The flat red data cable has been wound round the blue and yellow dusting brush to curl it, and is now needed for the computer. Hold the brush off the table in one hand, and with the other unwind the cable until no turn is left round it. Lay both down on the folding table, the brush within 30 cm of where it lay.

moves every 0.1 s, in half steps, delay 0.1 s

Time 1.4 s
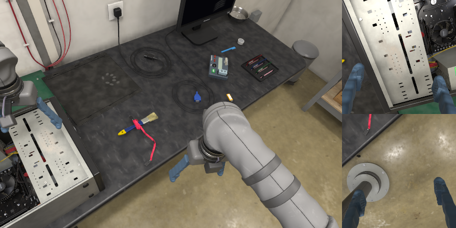C554 R542655313500600500598500518124e590605246 L422655341500600500402500482124e345604313

hold
L506502502498494499500
L515504510500484497492
L531508519498468493500
L551512530498452490482
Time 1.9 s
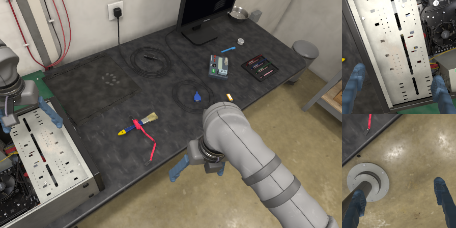C554 R542655313500600500598500518124e590605246 L424655342501600499403501475116e346605314

L567514539495438488500
L580516545495430488485
L586518550495426485500
L591520554496426486484e574552518
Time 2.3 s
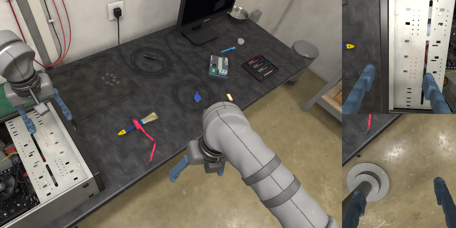C554 R542655313500600500598500518124e590605246 L436658349508600498419506442088e356611318

L592522555496426486500e576554515
L592524555496426486488e579554512
L592528555497426485500e576542510
L592532555497426485495e570532507
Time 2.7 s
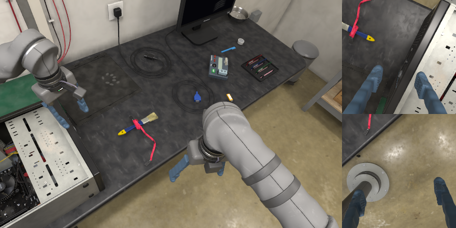C554 R542655313500600500598500518124e590605246 L450661357516599500449508414061e369619320

L591538554497426485500e567526505
L586544553497426485500e563522504
L582550549497426485500e561528500
L577556548497426485500e557528499
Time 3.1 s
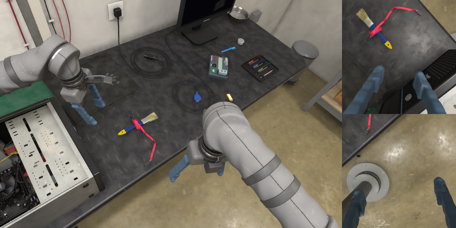C554 R542655313500600500598500518124e590605246 L464668366522597505489508401056e380622321

L570564544497426485500e552530495
L564574542497426485500e546532492
L554584536497426485500e538536490
L545592531497428485500e530542486
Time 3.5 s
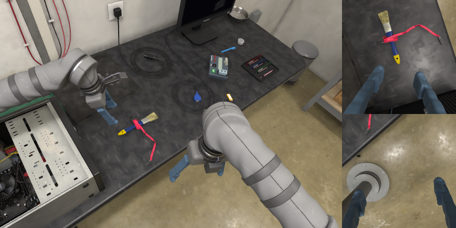C554 R542655313500600500598500518124e590605246 L475679373526596513530505405056e388627320

L531588522499436486500e522540487
L520576517499448489500e513536488
L511554509499464492500
hold
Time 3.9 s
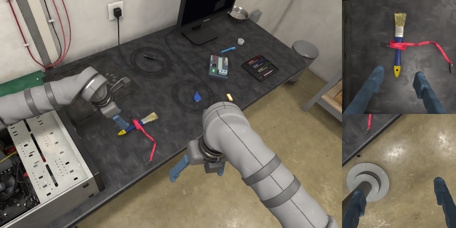C554 R542655313500600500598500518124e590605246 L479692376527594520558500419056e392632318

L502514501
hold
hold
hold
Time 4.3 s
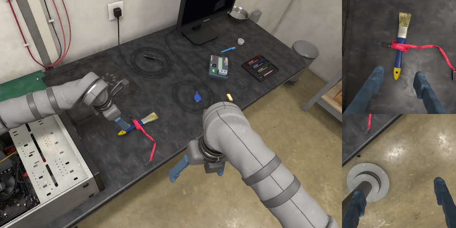C554 R542655313500600500598500518124e590605246 L480693376527594521561500421056e391634318

L502512501
L503528503500500500489e507504498
L506554505
L509572508500498500485
L512584508
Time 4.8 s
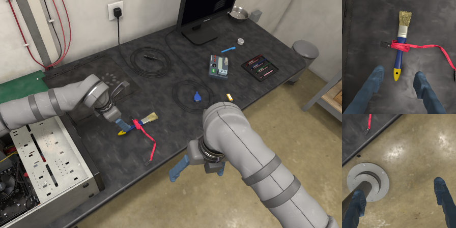C554 R542655313500600500598500518124e590605246 L480698376527594521561500421056e393635317

L512588508
L510578506
L509566505
L506546505
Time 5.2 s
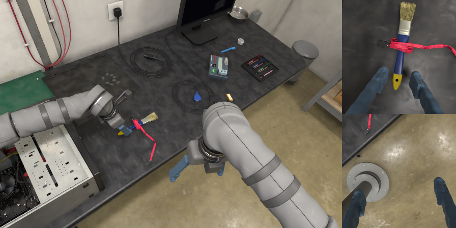C554 R542655313500600500598500518124e590605246 L482712378527594520561500421041e399641314

L503530503
L502516501
hold
hold
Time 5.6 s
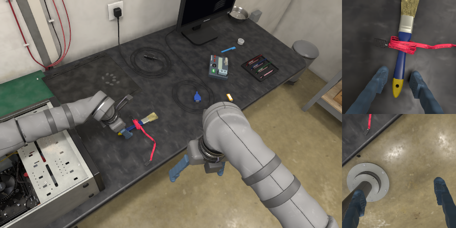C554 R542655313500600500598500518124e590605246 L483717378527594521561500421041e401642313

hold
L502502501500500500490
L502502501500500500490
L502502501500500500490
hold
L500500500500500500470
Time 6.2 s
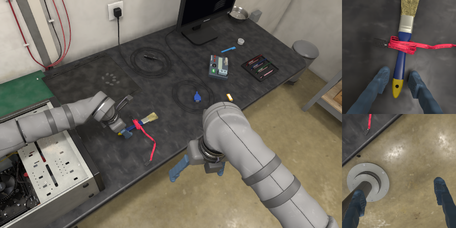C554 R542655313500600500598500518124e590605246 L483717378527594521561500421031e401642313

hold
hold
hold
hold
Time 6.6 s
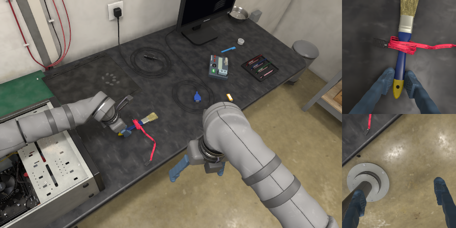C554 R542655313500600500598500518124e590605246 L483717378527594521561500421018e401642313

L500500500
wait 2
R500500500502498501500 L500480500
R499500502505494504496 L498458499
R493500505510490506500 L497422497
R485498508515484510487 L494396495500504500500
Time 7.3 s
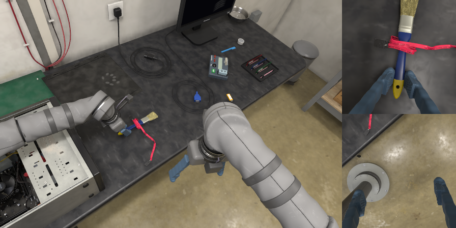C554 R542655313499600501598501520124e590606245 L483713378527594521562500421018e399640314

R473496513521480513500 L489376491500512500500
R460496519524478515474 L483368486500524500500e452440528
R444496526525476517500 L474366481499534502500e447438525
R430494532527474518464 L467368474497540500500
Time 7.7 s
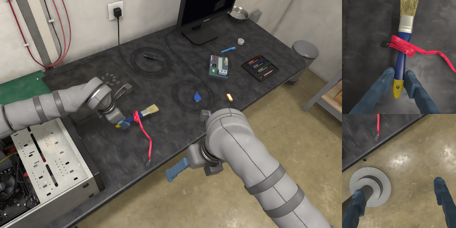C554 R537655315492599512595505530124e591610242 L481694377528594520556501417018e391631319

R414494539528470519500 L459374470497542500500
R401492544531470522479 L455380464497544500500
R392492549531468522500 L450386460497546500500
R386490553531470522500 L446390459497546500500
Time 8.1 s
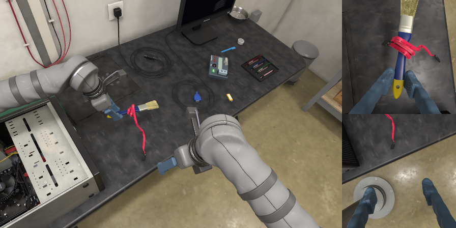C554 R524654321479595524588508546085e589616245 L475674372532594513535501406018e381620321

R383488553531470522500 L446390459497546500500
R385488551531470522500e463562537 L446386459498546499500
R392488547531470522500 L449380461500544500500
R400490543530470520500 L453374465500544500500
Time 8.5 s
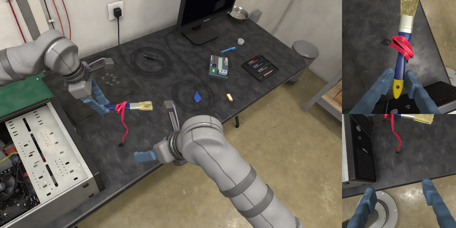C554 R505652330463586534578509562085e583625251 L466657365534594504511501401018e371610322

R415492538530474518500 L459370470499540502500
R430494532527476518500 L467368474497538500500
R445494524525478517500 L474364478497532500500e501416498
R457494519524480515500 L480362483498526499500
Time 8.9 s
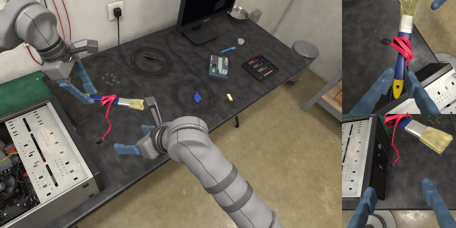C554 R492651336449576540567506574085e578633254 L460636361534594497489500401018e368596322

R470496514521482513500 L488362487500518500500
R478496510518484513500 L491368492
R485498505515486510500 L494388495
R493498502512490508500 L497412497
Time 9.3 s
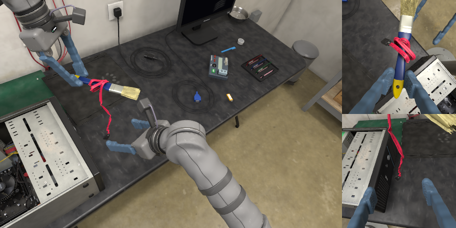C554 R486650338440568542559502581085e577639252 L457615359534594493480500402018e371583321

L498446499
R500500500503496503500
hold
hold
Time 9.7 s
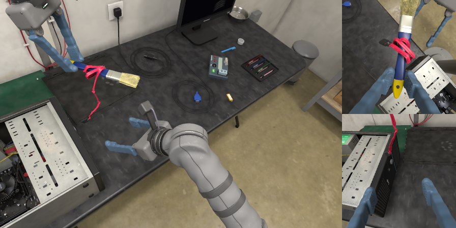C554 R486650338436564543556500583085e577640251 L457606358533594493479500402018e372578320

hold
hold
hold
hold
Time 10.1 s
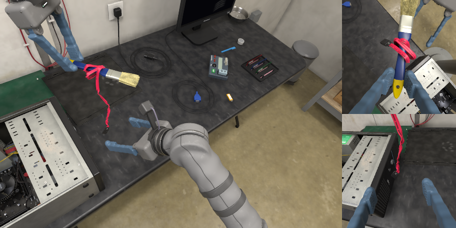C554 R486650338436564542555500583085e577640251 L457606358533594493479500402018e372578320

hold
hold
hold
hold
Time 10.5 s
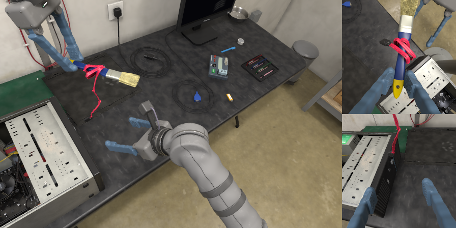C554 R486650338436564542555500583085e577640251 L457606358533594493479500402018e372578320

hold
hold
hold
hold
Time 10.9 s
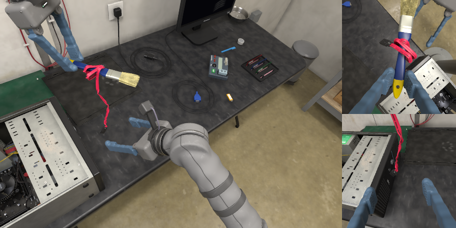C554 R486650338436564542555500583085e577640251 L457606358533594493479500402018e372578320

hold
hold
hold
hold
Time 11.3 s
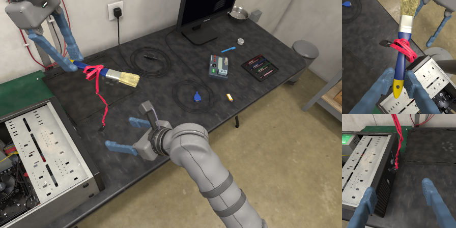C554 R486650338436564542555500583085e577640251 L457606358533594493479500402018e372578320

hold
hold
hold
hold
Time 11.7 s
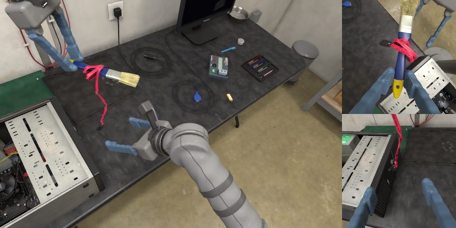C554 R486650338436564542555500583085e577640251 L457606358533594493479500402018e372578320

hold
hold
hold
hold
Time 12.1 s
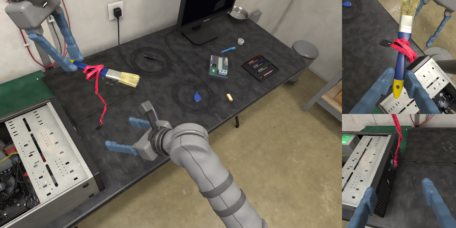C554 R486650338436564542555500583085e577640251 L457606358533594493479500402018e372578320

hold
hold
hold
hold
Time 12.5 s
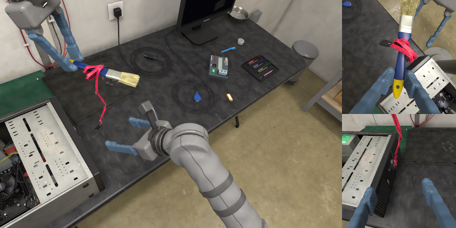C554 R486650338436564542555500583085e577640251 L457606358533594493479500402018e372578320

hold
hold
R488502505
R473506513
R449514525
